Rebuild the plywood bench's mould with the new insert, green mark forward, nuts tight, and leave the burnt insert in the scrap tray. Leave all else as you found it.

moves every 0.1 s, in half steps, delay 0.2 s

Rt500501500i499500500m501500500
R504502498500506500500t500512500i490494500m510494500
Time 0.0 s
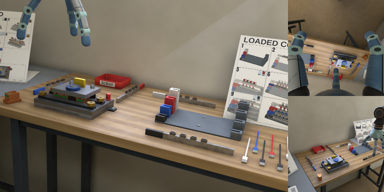C518 R457527423500600499421501562142t500418647i571541647m429541647e448437341

R512504494500516500500
R520506491500528500500t500510499i491495499m509495499
R524508487500540500500t500507499i491495499m509495499
R529510483500546500500t500506500i490495500m510495500
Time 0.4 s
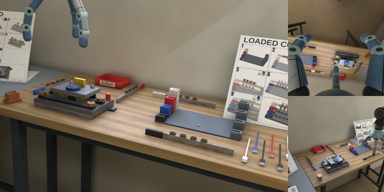C518 R459528422500600499427501568125t500429647i561535647m439535647e448437341

R531510483500546500500t500505500i490494500m510494500
R530510485500544500500t500506500i489494500m511494500
R528510485500544500500t500507500i490494500m510494500
R531510483500546500500t500508500i490494500m510494500
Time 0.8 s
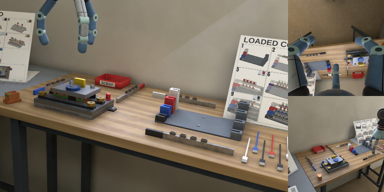C518 R465530419500600500453500588103t500437647i550529647m450529647e449436339

R530510485500546500500t500509500i490494500m510494500
R530510485500546500500t500509500i490494500m510494500
R531510483500546498500t500509500i490494500m510494500
R529510483500546498500t500511500i490494500m510494500
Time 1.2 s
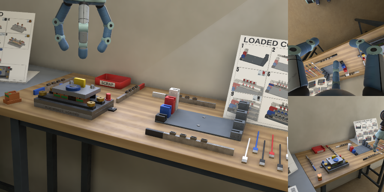C518 R472532415500600500486500599077t500448646i537522647m463522647e450436338

R528510485500544500500t500512500i494497500m506497500
R530510485500544500500t500512500i496497500m504497500
R531510483500546500500t500512500i497498500m503498500
R531510483500546500500t500505499i492495498m508495498
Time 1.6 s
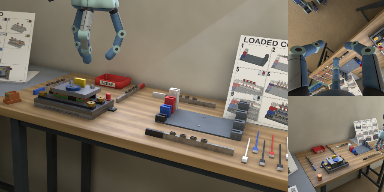C518 R478535412500600500521500598052t500461647i527516647m473516647e451436337

R530510485500546500500t500517494i475486488m525486488
R526508487500540500500t500507498i492496497m508496497
R520506489500532500500t500516495i486492493m514492493
R512504492500518500500t500493503i514508506m486508506
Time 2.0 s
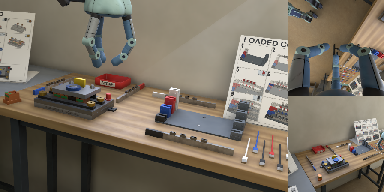C518 R485537408500600500553500585017t500477643i512507641m488507641e452436337

Rt500492504
Rt500490504
hold
hold
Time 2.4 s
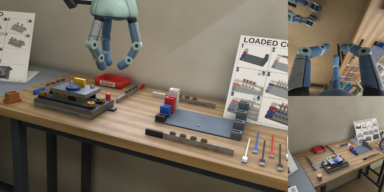C518 R487537407500600500562500578033t500474646i521512645m479512645e453436337

B502501501
B507505504
B514511508
R500502506498502500500 B521517513
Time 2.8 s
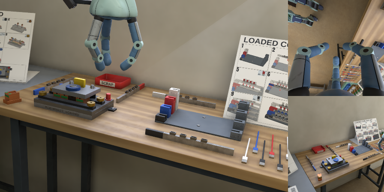C518 R487537407500600500562500579040t500472647i524514646m476514646e453436337

B527522517
B532526520
B537530522
B541533525
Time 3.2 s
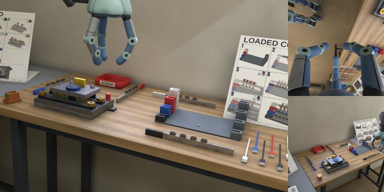C518 R483537422500600500559500581040t500472647i524514646m476514646e452436348

B543535526
B545536528
B546537528
B545537528
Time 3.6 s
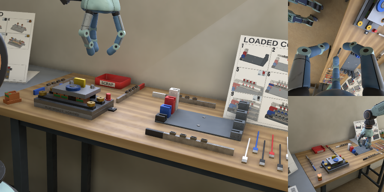C518 R474538448500600500553500585040t500472647i524514646m476514646e449436371

B545537528
B543535527
B540532524
B535529521
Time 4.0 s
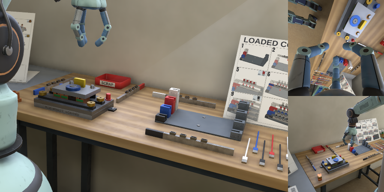C518 R462538476500600500545500589040t500472647i524514646m476514646e444436397

B530525519
B525520516
B519515512
B513510508
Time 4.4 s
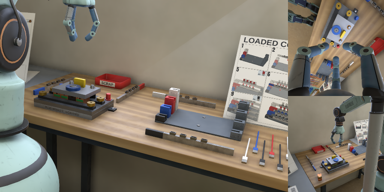C518 R452538496500600499540501592040t500472647i524514646m476514646e438436417

hold
hold
hold
hold
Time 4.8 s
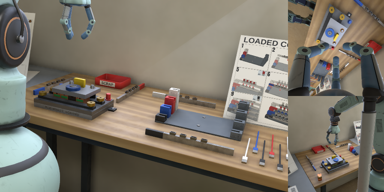C518 R448538502500600499538501593040t500472647i524514646m476514646e435436425

hold
hold
hold
hold
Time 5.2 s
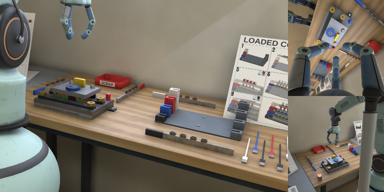C518 R448538502500600500538500593040t500472647i524514646m476514646e436436424

E487503
E461510
E427519
E396527
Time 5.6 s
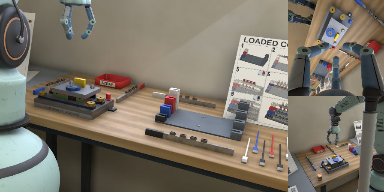C518 R448537501500600500538500593040t500472647i524514646m476514646e436436425

E376533
E368535
E375533
E397527
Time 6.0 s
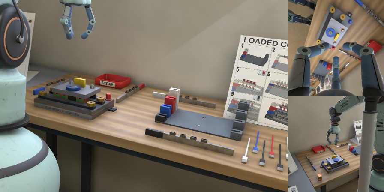C518 R448537501500600500538500593040t500472647i524514646m476514646e435436425

E430518
hold
hold
hold
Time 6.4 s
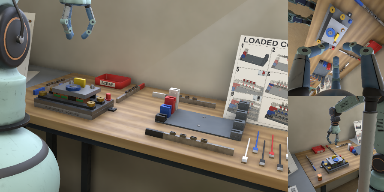C518 R448537501500600500538500593040t500472647i524514646m476514646e435436425

hold
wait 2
R500502500
R501514502498500501500
R505530504497500502500
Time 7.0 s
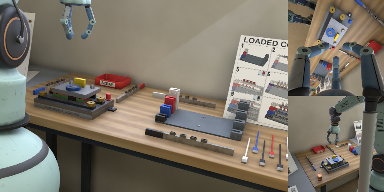C518 R448538501500600500538500593040t500472647i524514646m476514646e435436425

R509552506494500502500
R510566508492500503500
R511574509492500503500
R511574509492500503500
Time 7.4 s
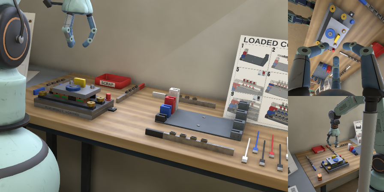C518 R450546502498600496538504593040t500472647i524514646m476514646e437438430

R511576509492500503500
R511576509492500503500
R510570508
R506564505497500502500
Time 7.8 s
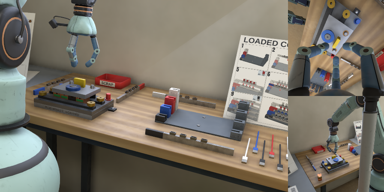C518 R452563504496599489538511592040t500472647i524514646m476514646e440444443

R503550501
R502534499
R500516500
R500506500
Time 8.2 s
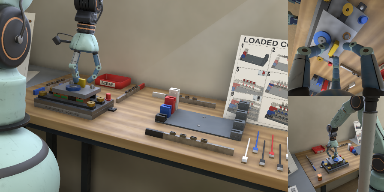C518 R453575505494599487537514592040t500472647i524514646m476514646e443451453

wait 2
Rt500505500i496498500m504498500
hold
Rt500505500i496498500
Rt500506499i496498500m504498500
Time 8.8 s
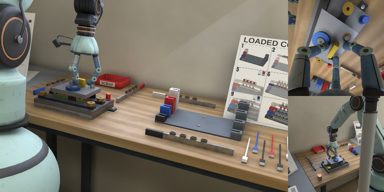C518 R453576505494599487537514592039t500472647i523514646m477514646e443451454

Ri496498500m503498500
Rt500506499i496498500m504498500
Rt500505500i496498500m504498500
Ri496497500m504498500
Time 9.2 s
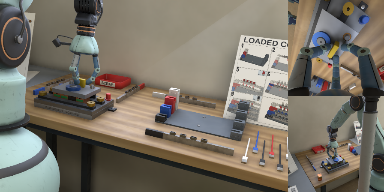C518 R453576505494599487537514592028t500478646i518511646m481511646e443451454

Rt500502500i496497500m504498500
Rt500500499i496497500m504497500
Ri496498500m504497500
Ri496498500m504497500
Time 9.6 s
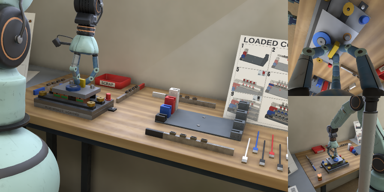C518 R453576505494599487537514592019t500480647i514508646m486509646e443451454

Rt500500501i496498500m504498500
Ri496497500m504498500
Ri496497500m505497500
Ri495497500m505497500
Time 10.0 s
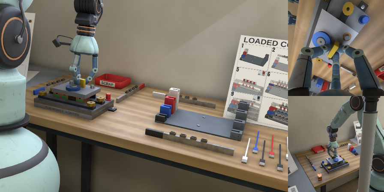C518 R453576505494599487537514592013t500478646i509506647m490506647e443451454

Rt500508496i491494494m509495494
Rt500524487i473484476m526484477
Rt500537476i461477455m538478456
Rt500539472i460476448m540477449
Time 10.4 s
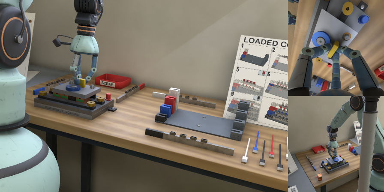C518 R453576505494599487537514592008t500479647i506504648m494504647e443451454

Ri460476449m539477450
hold
R500494500
R500482500
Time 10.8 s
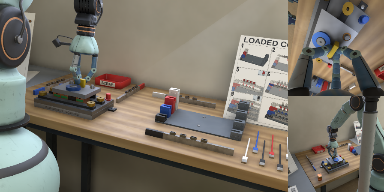C518 R453576505495599487537514592004t500481646i505504646m496504645e443451454

R500468500
R500456500
R500444500
R500446500
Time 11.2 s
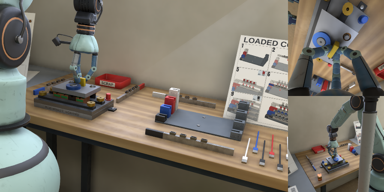C518 R453574505495599488537513592005t500482645i505504646m496504645e443450452

R500462500
R500482500
hold
hold
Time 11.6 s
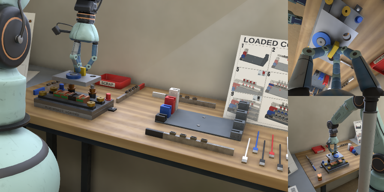C518 R453566505495599488537513592004t500482645i505504646m496504645e442447447

hold
R497492517
R495490538
R493490563
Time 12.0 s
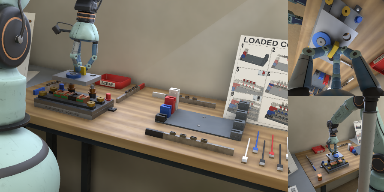C518 R453565505495599488537513592004t500482645i505504646m496504645e442447447

R489492583
R487494594500500500500
R486494600
R486502600
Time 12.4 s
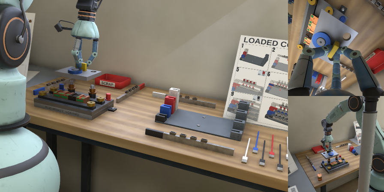C518 R451565520495599488538513592004t500482645i505504646m496504645e442452455

R488518588501500502500
R493550556
R497574524
R499576503500500500500
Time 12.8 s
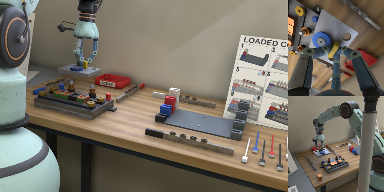C518 R449570541495599489537512592004t500482645i505504646m496504645e441465469

R501558497
R501538497
R502520499
R501506497
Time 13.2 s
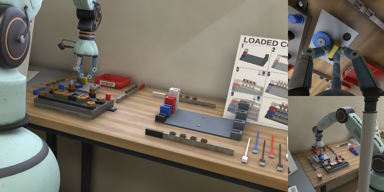C518 R448586542496599490537511592004t500482645i505504646m496504645e441475476

hold
hold
R501502497t500521489i475485479m524485479
Rt500499500i499500500m501500500
Rt500498500i502501500m498501500
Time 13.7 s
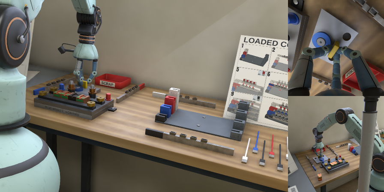C518 R448589542496599490537511592004t500482645i505504646m496504645e442476477

Rt500496500i503502500m497502500
Rt500492500i511506499m489506499
Rt500490501i512506500m488505500
Rt500490501i511504500m489504501
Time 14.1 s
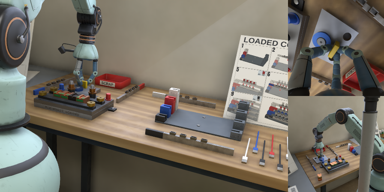C518 R449589542495599490537511592012t500479645i508507646m492507646e442477478

Rt500492501
R500492500500506500500
R499478498501514497500t500494501
R499460498501534494500t500497501
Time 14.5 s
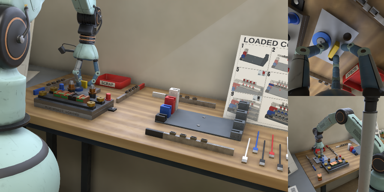C518 R449589542495599489538512592034t500470646i520512646m481511646e442477478

R499440498500564493500t500506500
R494440487500588493500t500510500
R483454468500598493500t500509500
R472470449500604490500t500505500
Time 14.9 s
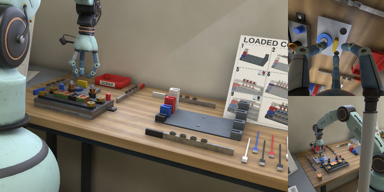C518 R448579542496600491568509573035t500470647i520512646m480512647e441472474

R463488436500604490500
R459496426500606493500t500501500
R460500425501604494500
R460500425502604496500
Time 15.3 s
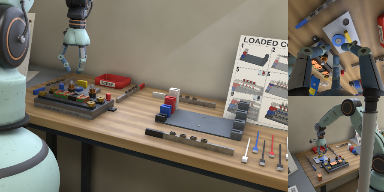C518 R442574530498600495600502504031t500476647i520512646m480512647e438460465

R458500425502604496500
R462504431502600496500
R469512444502594499500
R482522466500570500500
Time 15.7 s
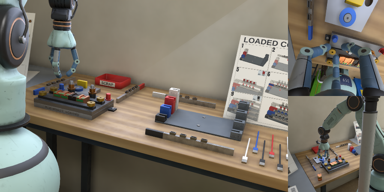C518 R433574514499600499573500432030t500477647i520512646m480512647e434450454

R493528486500542500500
R498526497500518500500
hold
R500502500500500500500
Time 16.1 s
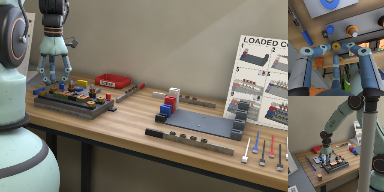C518 R429579507500600500537500407030t500477647i520512646m480512647e432448451

hold
hold
R501508502
R501518502
R501520502
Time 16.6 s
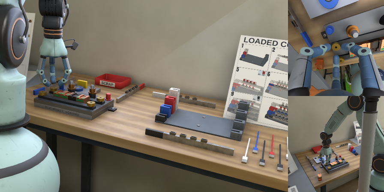C518 R429580507500600500536500407030t500477647i520512646m480512647e432449452

R500518500
R500512500
hold
hold
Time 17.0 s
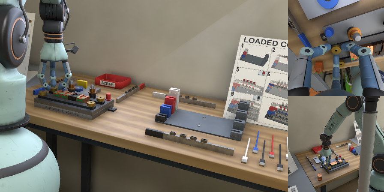C518 R430583507500600500536500407030t500477647i520512646m480512647e432451455

hold
Rt500505500i496498500m504497500
R499500498499496498500
R499500498499492498500t500505500i496498500m504497500
R500500500500482500500i496498500m505498500
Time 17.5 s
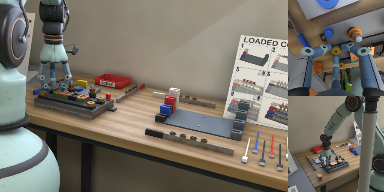C518 R430584507500600500537500407026t500480647i519511646m482510647e432451455

R500500500500456500500t500500499m501500500
R500500500500426500500t500504498i496497498m505497497
R500500500500402500500t500511495i490492494m513493493
R500500500500390500500t500516493i484488490m520490489
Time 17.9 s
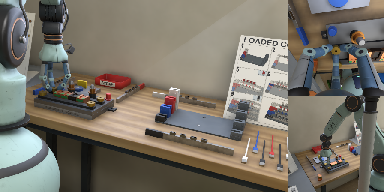C518 R429584507500600500559500419022t500481647i516511647m483509647e432451455

R500498500500382500500t500517491i482487488m521490487
R501498502500382500500t500517492m520490488
R501498502500382500500t500516492
R501498502500380500500
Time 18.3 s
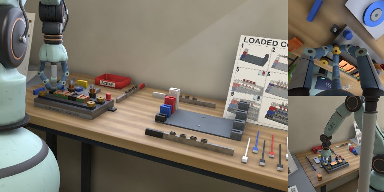C518 R429584507500600500599500489019t500483646i515509646m485508646e432451455

R501498502500382500500
R500498500500382500500
R498498501500380500500
R498500501500382500500
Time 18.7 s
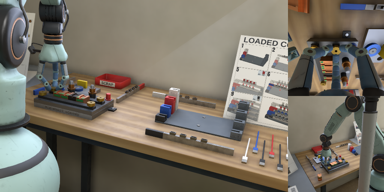C518 R430584507500600500571500570019t500483646i515509646m485508646e432451455

R500500500500380500500
R500498500500382500500
R500498500500382500500
R500500500502384499500
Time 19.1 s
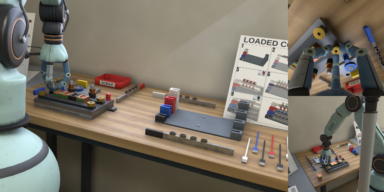C518 R430584507500600500490500599019t500483646i515509646m485508646e432451455

R498500501502382499500
R498498501500380500500
R500500500499382498500
R500500500499382498500
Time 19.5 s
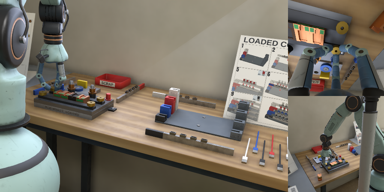C518 R430584507500600500417500555019t500483646i515509646m485508646e432451455

R500498500500382500500
R500500500500380500500
R500500500502382499500
R500500500500384500500i482487488m519488488
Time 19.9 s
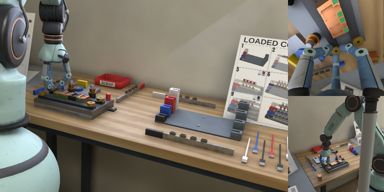C518 R430584507500600500405500470019t500483646i515509646m485509646e432451455

R500500500500382500500
R500500500500390500500
R500500500500430500500
R500500500500474500500
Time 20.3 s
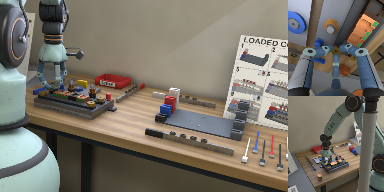C518 R429584507500600500462500408019t500483646i515509646m485508646e432451455

Rt500513494i486488491m516491491
Rt500511495i489490493m513492493
Rt500508497i491492495m510494495
R500496500500504500500t500503499i496498499m504498499
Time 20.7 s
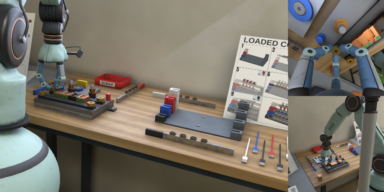C518 R429584507500600500482500402019t500483646i515509646m485508646e432451455

R501492502500516500500t500499500i500501500m499500500
R501488502500554500500t500497500i502502500m497501500
R500486500500596500500t500497499i502502499m497501499
R500492500500614500500
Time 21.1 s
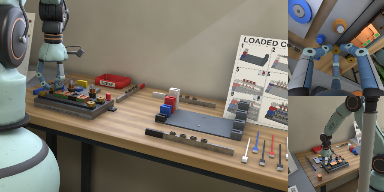C518 R429583507500600500472500404022t500481647i517510647m484509647e432451455

R500498500500616500500t500498500i502501500m498502500
R500500500500618500500
R500500500500618500500
R500500500500618500500
